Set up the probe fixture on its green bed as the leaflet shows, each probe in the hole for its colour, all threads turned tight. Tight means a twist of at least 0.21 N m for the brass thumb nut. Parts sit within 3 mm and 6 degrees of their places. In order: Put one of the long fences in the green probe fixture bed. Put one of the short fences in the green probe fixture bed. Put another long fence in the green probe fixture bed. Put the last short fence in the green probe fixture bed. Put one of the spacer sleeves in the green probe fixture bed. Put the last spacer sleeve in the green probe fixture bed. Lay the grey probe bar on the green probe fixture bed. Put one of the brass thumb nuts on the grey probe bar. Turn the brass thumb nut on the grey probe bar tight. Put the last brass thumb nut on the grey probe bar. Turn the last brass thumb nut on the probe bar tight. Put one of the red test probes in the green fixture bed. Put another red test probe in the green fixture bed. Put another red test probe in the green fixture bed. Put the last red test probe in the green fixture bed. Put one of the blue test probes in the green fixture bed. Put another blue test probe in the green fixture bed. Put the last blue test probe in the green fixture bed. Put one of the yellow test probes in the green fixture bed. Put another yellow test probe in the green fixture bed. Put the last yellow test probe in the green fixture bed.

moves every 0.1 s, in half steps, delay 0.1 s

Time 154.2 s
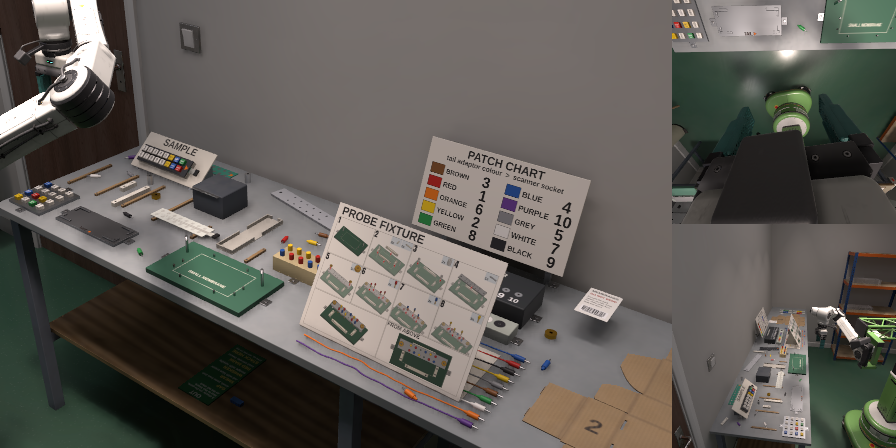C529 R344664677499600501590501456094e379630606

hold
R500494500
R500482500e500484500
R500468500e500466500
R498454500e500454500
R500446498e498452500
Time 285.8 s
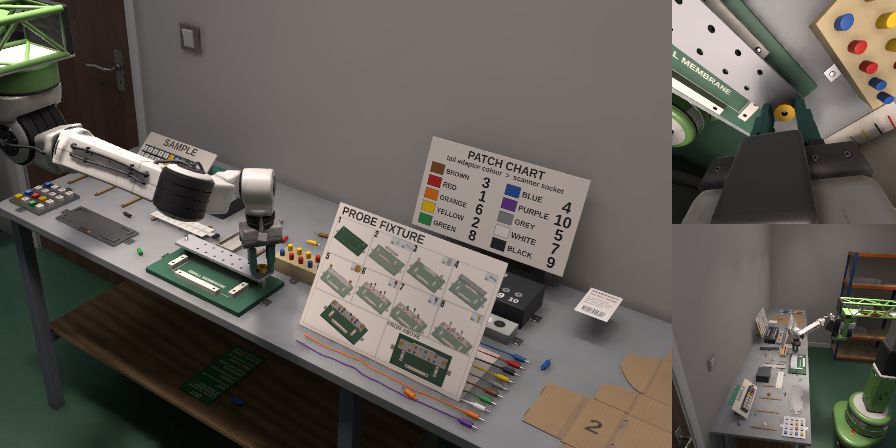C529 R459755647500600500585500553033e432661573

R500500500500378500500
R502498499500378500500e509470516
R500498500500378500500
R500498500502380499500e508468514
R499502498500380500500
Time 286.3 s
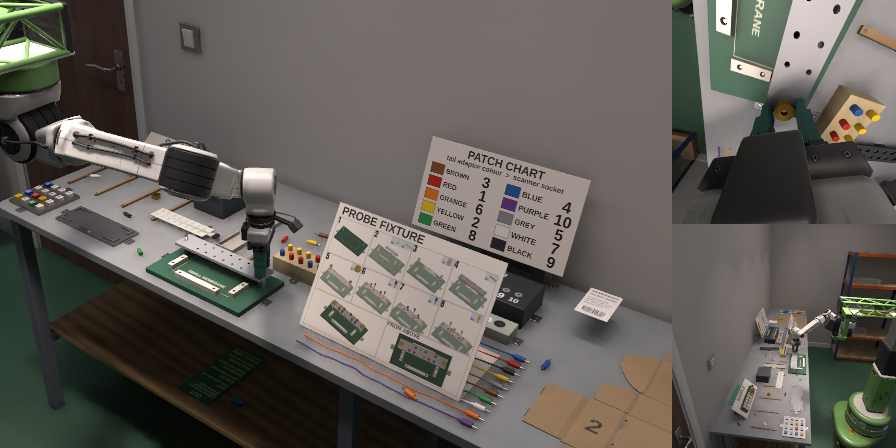C529 R459755647500600501490499600033e434653576

R500498500499378498500
R500498500499378498500
R500500500500386500500e505476514
R500500500500428500500
R500498500500472500500
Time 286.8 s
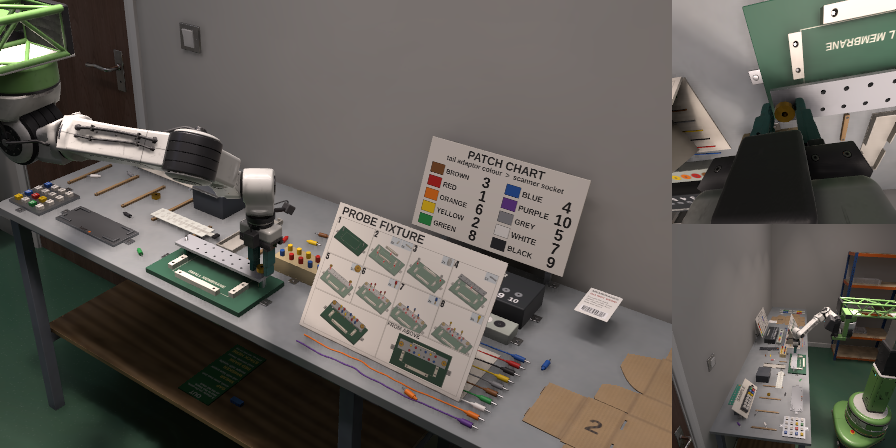C529 R460755647500600500413500548033e435648580

hold
hold
R500500500500502500467
hold
hold
hold
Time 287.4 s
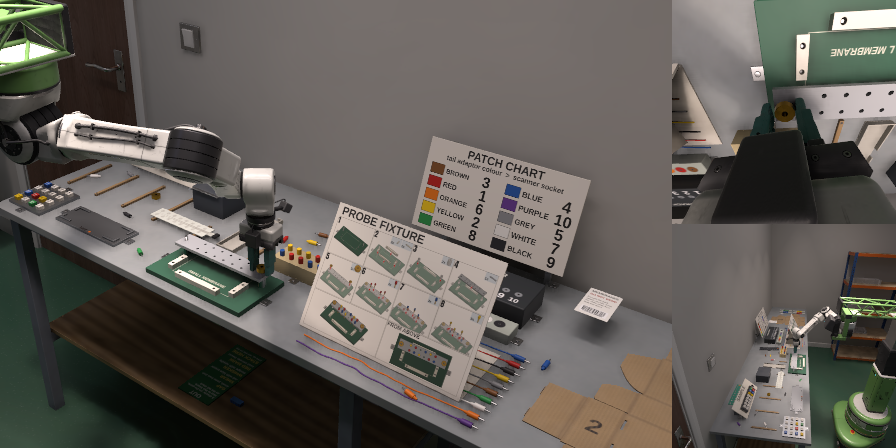C529 R459755647500600500412500547028e436648580

hold
hold
R500500500500508500500
R500500500500548500500
R500500500500594500500
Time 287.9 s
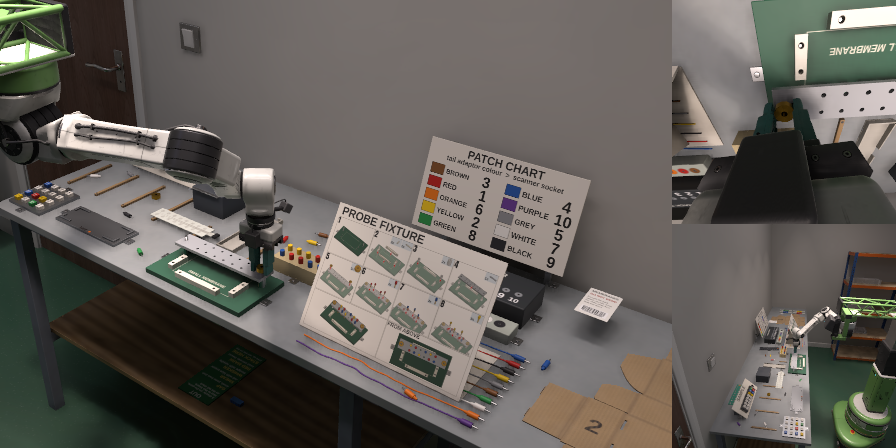C529 R459755647500600500419500559027e435649579

R500500500500618500500e496522488
R500500500500624500500
R500500500500624500500
R500500500502622499500e493526487
R500500500500622500500
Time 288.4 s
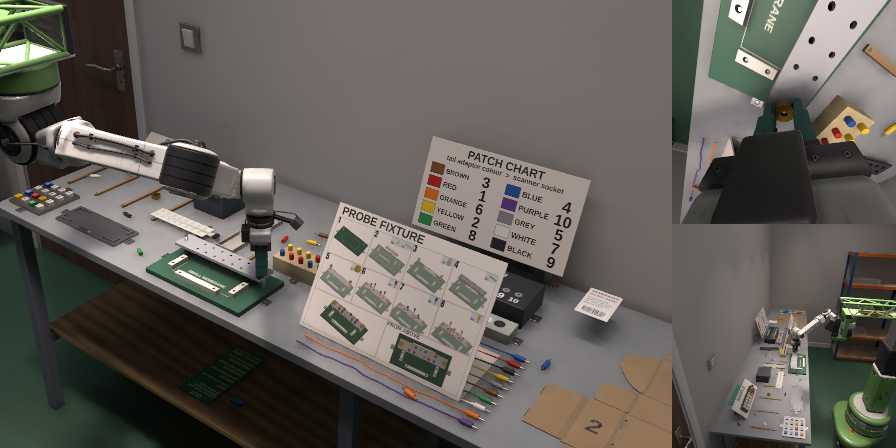C529 R459755647500600500515500599027e434655575

R500500500501624502500e492526486
R500500500503624500500
R500500500500624500500
R500500500500624500500e490534490
R502500499502622499500
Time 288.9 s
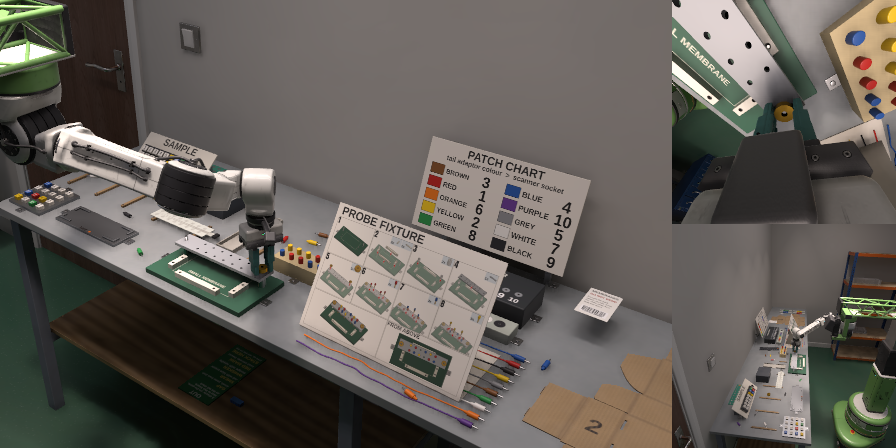C529 R459755647500600500596500528027e431664572

R502500499500622500500e490530490
R502500499500624500500
R500500500500624500500
R500500500500624500500e485542493
R500500500502624499500
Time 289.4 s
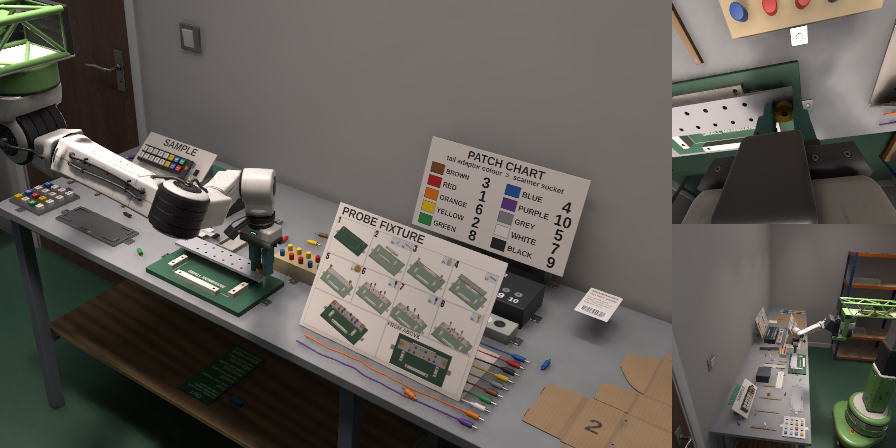C529 R459755647500600500567500426027e428674570

R502500499502622499500e485536493
R502500499500622500500
R502500499501624502500
R500500500502624499500e480546500
R500498500502624499500
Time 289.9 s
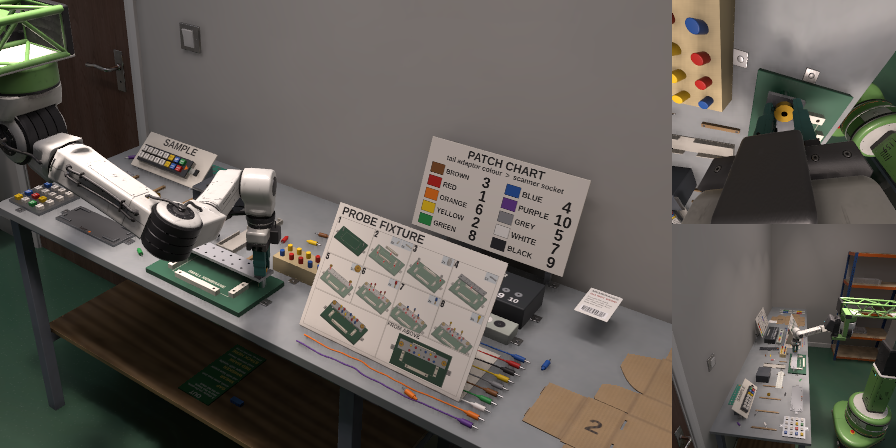C529 R459755647500600500463500407027e424685570

R502498499502622499500e479548505
R502498499503622500500
R503498500503624500500e477548509
R503498500500616500500
R503498500500574500500
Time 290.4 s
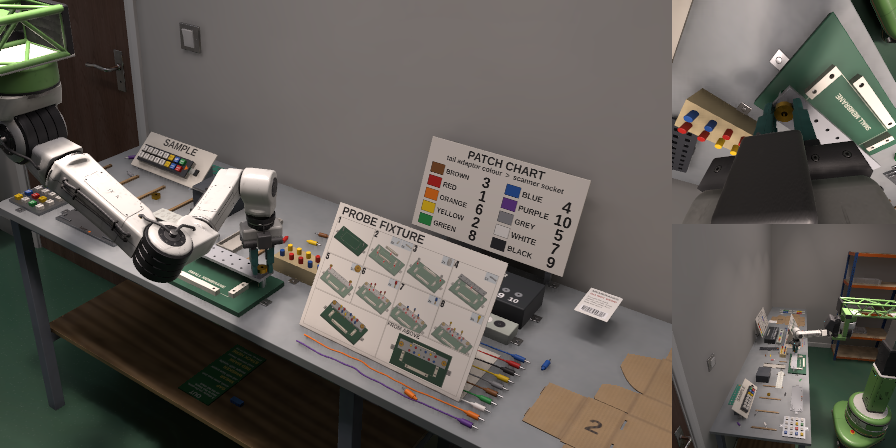C529 R459755647500600500400500498027e418698572

hold
hold
hold
R502498499500500500510
R502498499500500500506
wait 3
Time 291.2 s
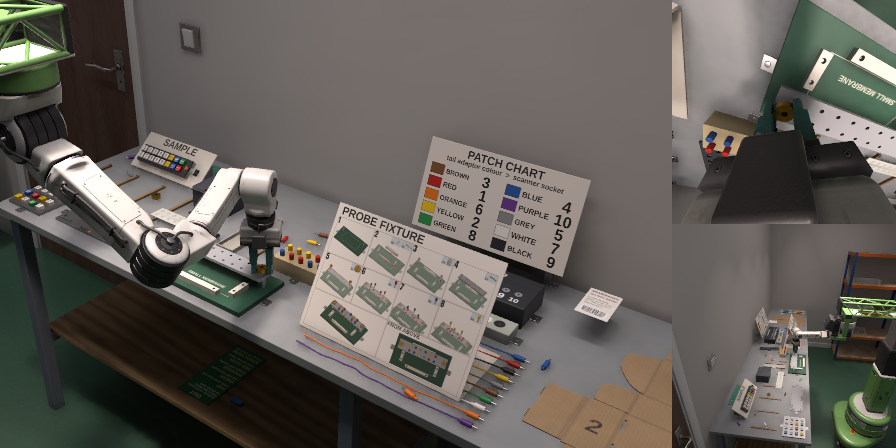C529 R459755647500600500400500504032e417700572

hold
R500500503500472500500e508484494
R500500503500426500500
R498500501500392500500e522452486
R500500500502380499500
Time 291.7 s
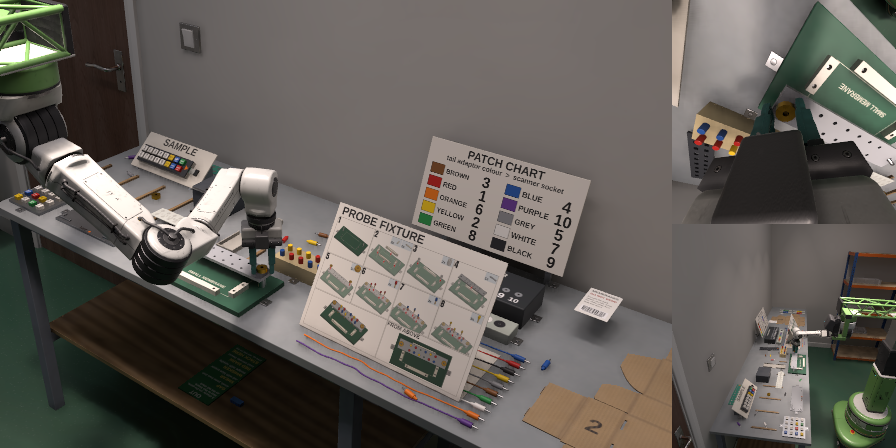C529 R459755647500600500408500460033e420694571

R499498498500378500500e522448489
R497500500500378500500
R498498501500378500500e522448496
R500500500500378500500
R502498499499380498500
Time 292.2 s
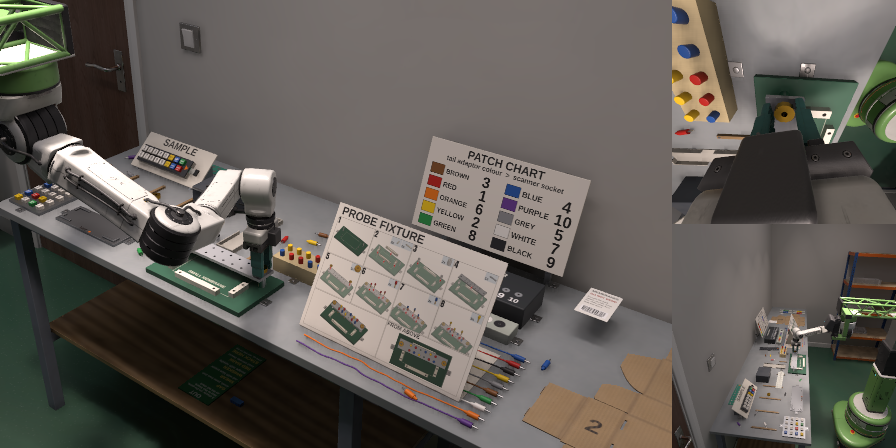C529 R459755647500600500496500400033e425681569

R500500500500380500500e517456503
R498498501500378500500
R500498500500378500500
R499500498500378500500e513462508
R500500500500378500500
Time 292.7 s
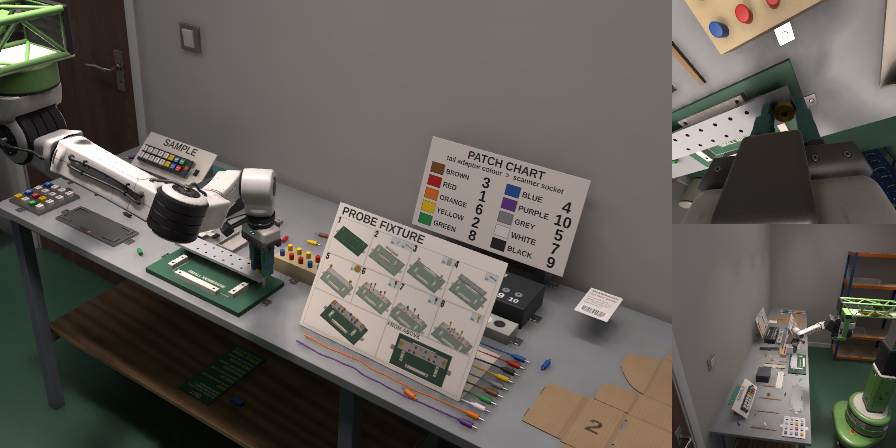C529 R459755647500600500581500442033e429670570

R500500500499378498500e513456508
R500500500500380500500
R500498500500380500500
R500498500500378500500e509464509
R498498501500378500500
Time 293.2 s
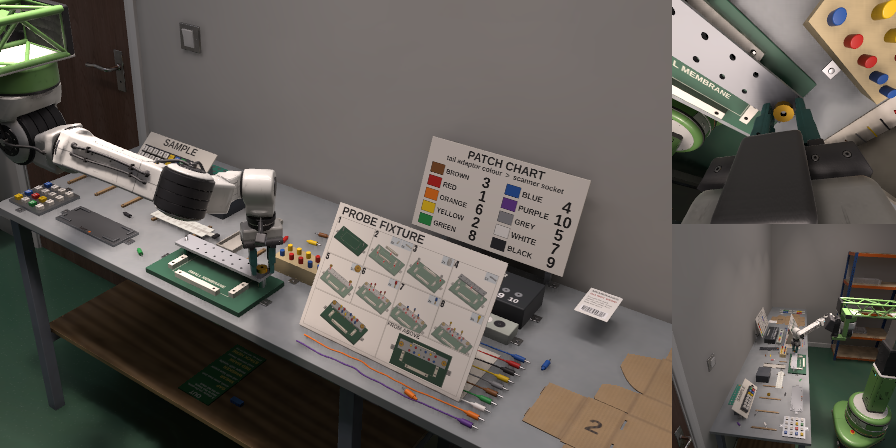C529 R459755647500600500589500547033e432661573

R500498500500378500500
R500500500500378500500e508472514
R499500498499378498500
R500498500500380497500e507472513
R500500500500380500500
